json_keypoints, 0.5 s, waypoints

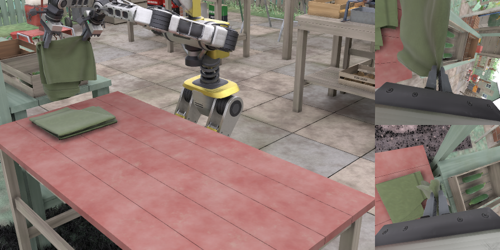R 620 -308 1138, 25 -35 -90, -9 -94 34, 7. L 431 -310 1136, 13 -69 -71, -11 -72 68, 7. Base. Camera 1450 1597 1609, -59 -70 -40, -75 66 -3
{"right": {"points": [590.0, -266.1, 1246.0, 621.4, -295.6, 1133.2, 619.1, -320.9, 1142.4]}, "left": {"points": [415.7, -227.0, 1220.9, 429.4, -319.6, 1144.7, 432.4, -300.3, 1126.5]}, "base": [0.0, 0.0, 0.000]}

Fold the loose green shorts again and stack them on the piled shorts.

{"right": {"points": [590.1, -265.8, 1246.1, 621.8, -296.3, 1133.7, 619.7, -320.0, 1142.4]}, "left": {"points": [415.5, -226.8, 1220.9, 429.1, -319.4, 1144.7, 432.0, -300.5, 1126.7]}, "base": [13.1, 0.0, 0.000]}
